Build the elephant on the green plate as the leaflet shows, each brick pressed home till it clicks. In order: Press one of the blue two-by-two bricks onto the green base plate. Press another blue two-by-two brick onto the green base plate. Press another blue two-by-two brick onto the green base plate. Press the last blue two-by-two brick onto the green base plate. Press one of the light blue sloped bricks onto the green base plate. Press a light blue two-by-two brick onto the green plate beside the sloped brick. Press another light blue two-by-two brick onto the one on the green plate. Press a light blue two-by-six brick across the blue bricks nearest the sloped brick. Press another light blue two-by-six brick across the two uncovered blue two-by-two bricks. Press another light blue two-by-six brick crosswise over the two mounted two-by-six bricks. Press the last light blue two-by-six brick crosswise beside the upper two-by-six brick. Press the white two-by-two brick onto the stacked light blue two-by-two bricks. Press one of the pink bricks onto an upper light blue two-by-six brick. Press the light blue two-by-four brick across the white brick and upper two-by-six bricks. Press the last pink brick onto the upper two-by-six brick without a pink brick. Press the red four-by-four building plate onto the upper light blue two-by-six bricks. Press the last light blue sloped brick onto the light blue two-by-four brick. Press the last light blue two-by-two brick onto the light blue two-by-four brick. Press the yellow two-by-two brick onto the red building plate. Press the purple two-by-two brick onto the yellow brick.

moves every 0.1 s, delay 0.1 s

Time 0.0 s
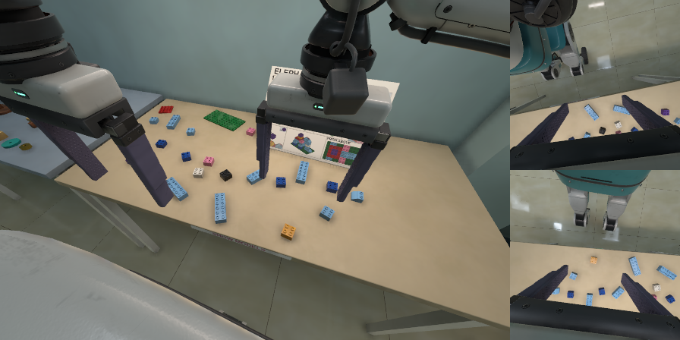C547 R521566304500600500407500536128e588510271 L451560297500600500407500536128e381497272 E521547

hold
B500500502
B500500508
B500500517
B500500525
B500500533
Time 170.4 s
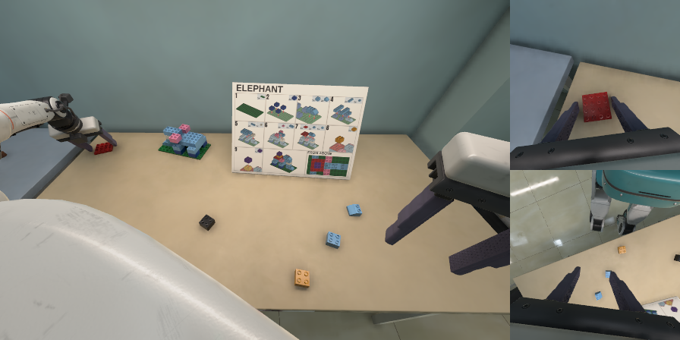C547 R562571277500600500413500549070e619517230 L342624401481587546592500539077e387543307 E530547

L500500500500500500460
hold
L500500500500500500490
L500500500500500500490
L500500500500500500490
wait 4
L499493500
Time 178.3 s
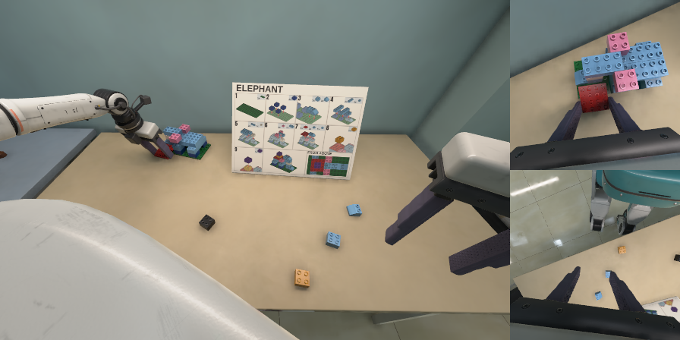C547 R562571277500600500413500549070e619517230 L409625390509596528596500471063e383539302 E530547

L499491497
L498484494
L497477490
L495471487499495499500
L496468486498489499500
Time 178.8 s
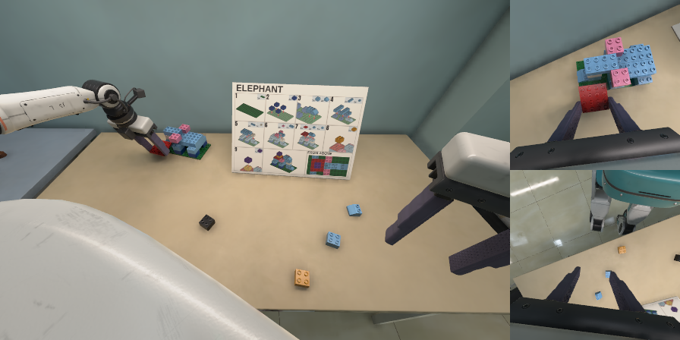C547 R562571277500600500413500549070e619517230 L408616386508596528596500472063e381538298 E530547

L502466486496481498500
L510466487494474497500
L520471492493468497500
L530477499493464497500
L537485506493463497500
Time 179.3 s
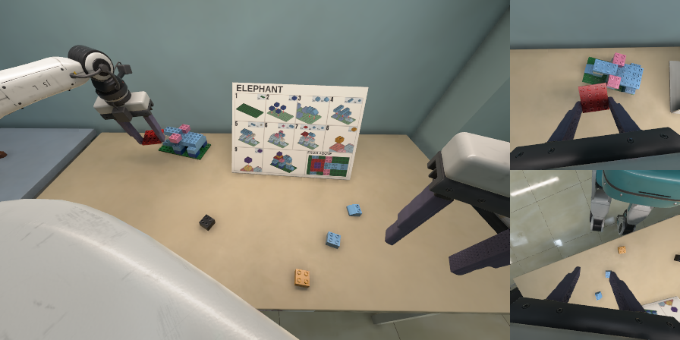C547 R562571277500600500413500549070e619517230 L413599381501598522598494518063e380536296 E530547

Re500500500 L539491511493463496500e529494537
L538496515493463496500
L535498519494464496500
L531504520494468497500
L527506520495471497500
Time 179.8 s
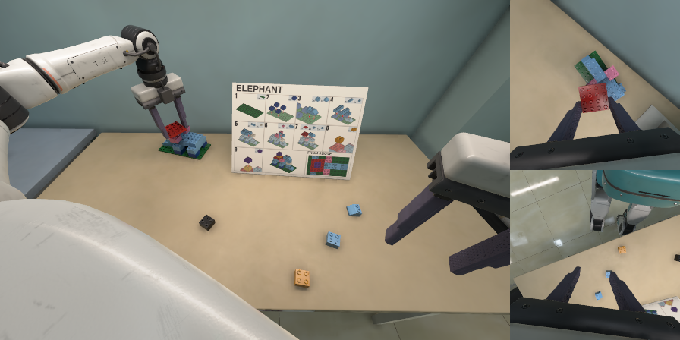C547 R562571277500600500413500549070e619517230 L434596389498600506560496580063e400534319 E530547

L522508519496474498500
L517509517497479498500
L509510513498486498500
L503510508499491499500
L500508503
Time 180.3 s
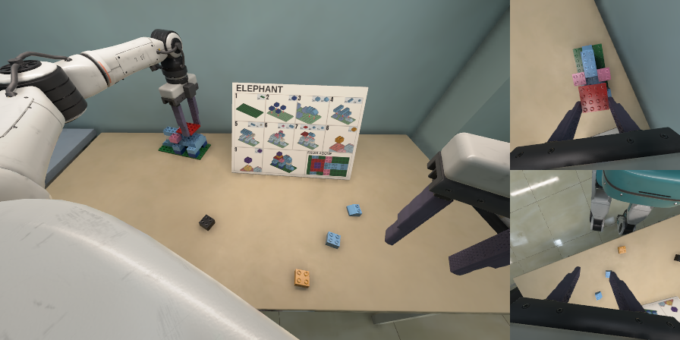C547 R562571277500600500413500549070e619517230 L442601397500600500529500596063e414535327 E530547

L500505501
hold
hold
hold
L501506500
L501512500500499501500
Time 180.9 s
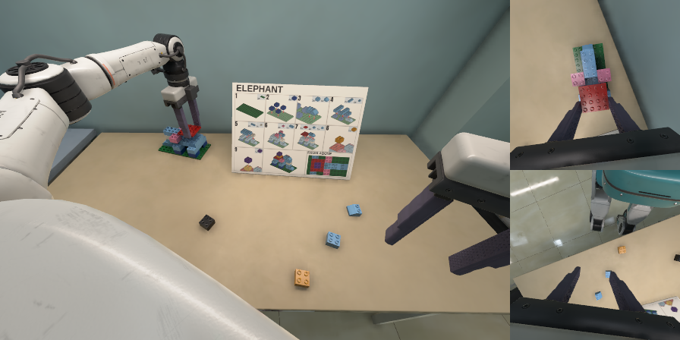C547 R562571277500600500413500549070e619517230 L442603397500600500528500596063e414536327 E530547

L501512500
L500509500
L499507500
L499506500
L499504500
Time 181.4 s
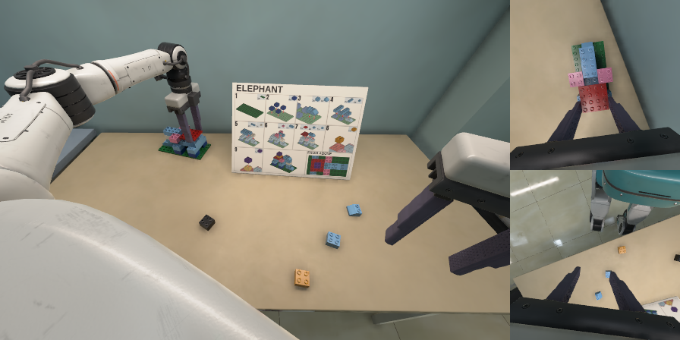C547 R562571277500600500413500549070e619517230 L442608397499600500527500596063e415538328 E530547

L500503500
L500502500
L500502500
L500503500
L500504500500500500500
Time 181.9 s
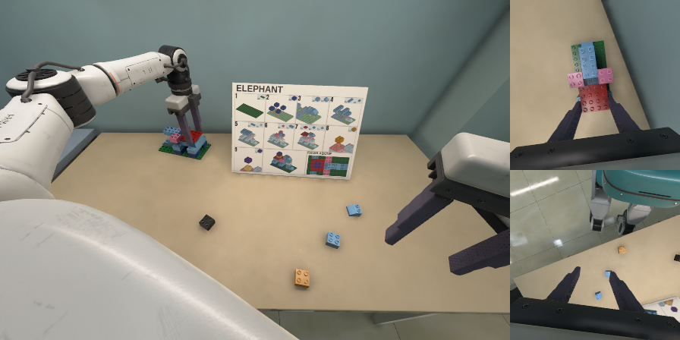C547 R562571277500600500413500549070e619517230 L442609397499600500527500596063e415538328 E530547

L500507500
L500509500
L500510500
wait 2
L500505500
L500500500500500500510
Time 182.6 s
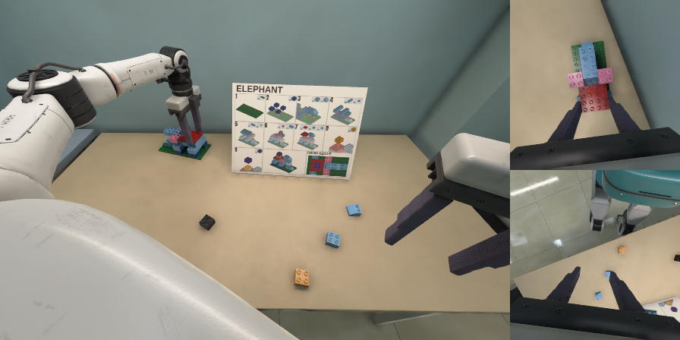C547 R562571277500600500413500549070e619517230 L442609398498600501527500596063e415538328 E530547

hold
L500499500
hold
hold
hold
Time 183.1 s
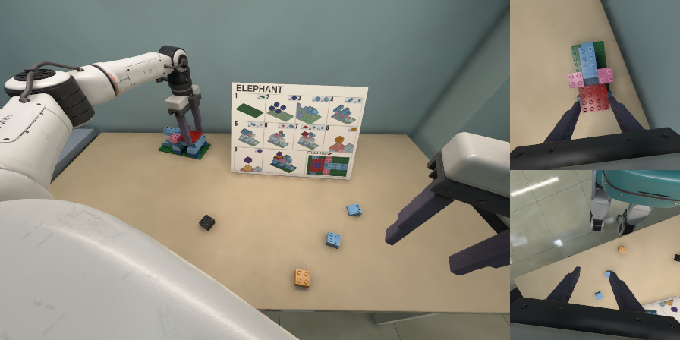C547 R562571277500600500413500549070e619517230 L442609397498600501527500596073e414538327 E530547

L499499500
L496496501499500499500
L493493501499500498500
L491491501
L491491501
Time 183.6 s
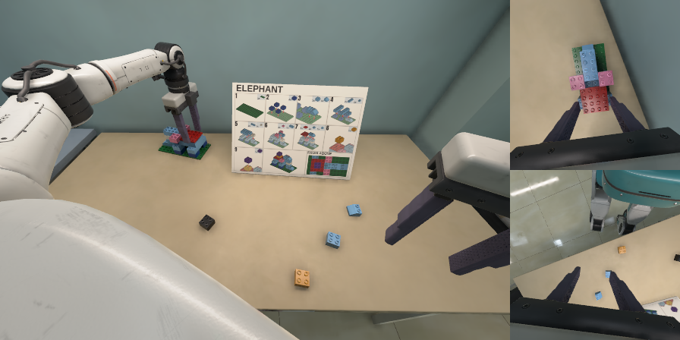C547 R562571277500600500413500549070e619517230 L440607398500600500527500596073e414538327 E530547

L495495501
L498498501
hold
L500500500500500500460
L500501500500500500460
L500501500500500500460
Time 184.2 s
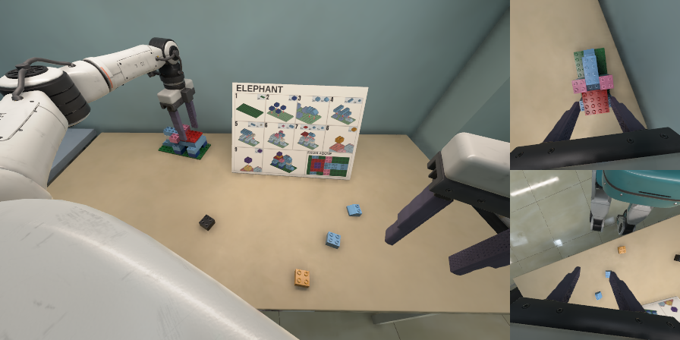C547 R562571277500600500413500549070e619517230 L438605398500600500528500596073e413537327 E530547

hold
hold
L500500500500500500460
L500500500500500500467
hold
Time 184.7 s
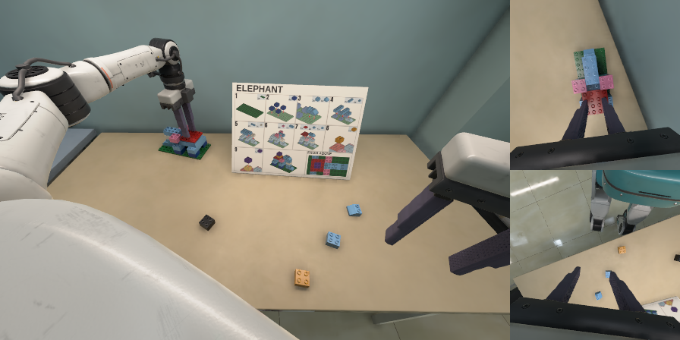C547 R562571277500600500413500549070e619517230 L438605398500600500528500596031e413537327 E530547

hold
hold
hold
L500503500
L500506500
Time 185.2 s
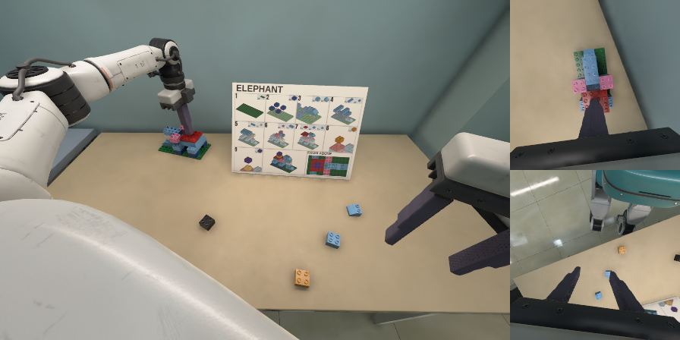C547 R562571277500600500413500549070e619517230 L438605398500600500528500596000e413537327 E530547

L500510500
L500512500
L500515500
L500520500
L500523500
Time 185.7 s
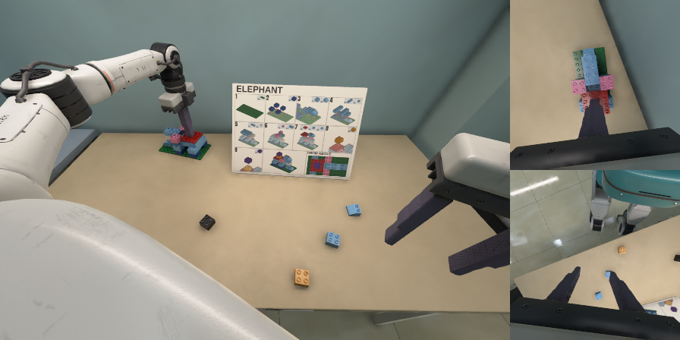C547 R562571278500600501413499549070e619517231 L438607399500600501527499596000e413538328 E530547

L499525500
L499526500
hold
hold
L500518500
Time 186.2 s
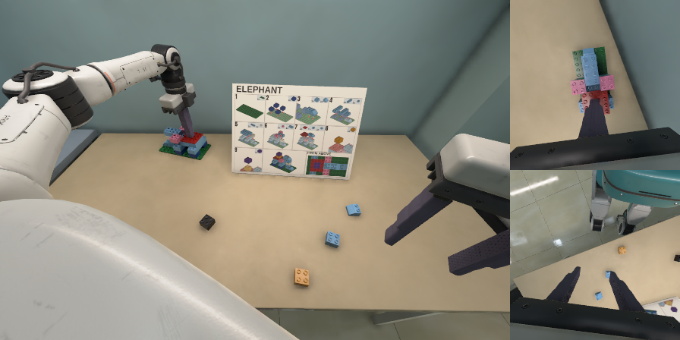C547 R562571278500600501413499549070e619517231 L438608399500600501527499596000e413538328 E530547

L500512500
L500505500
L500498500
L500497500
hold
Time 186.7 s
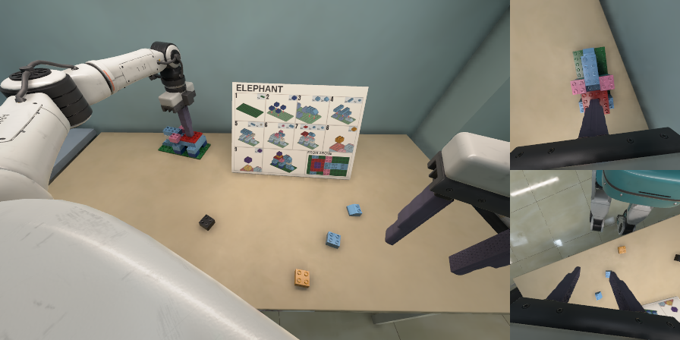C547 R562571277500600500413500549070e619517230 L438607398500600500528500596000e414538327 E530547

hold
hold
L500494498500501500500
L501489494500504500500
L503491484500511500500
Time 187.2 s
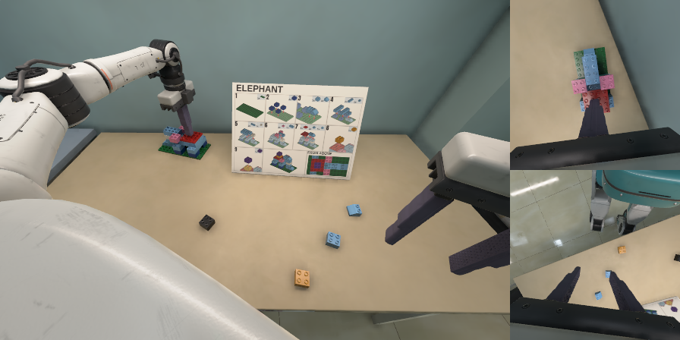C547 R562571277500600500413500549070e619517230 L438604397500600500530500595000e412537326 E530547

Re500500500 L505497473500518499500e475495487
L506500465499525498500
L506501461498529498540
L506502460497531498540
L507503460497532497540
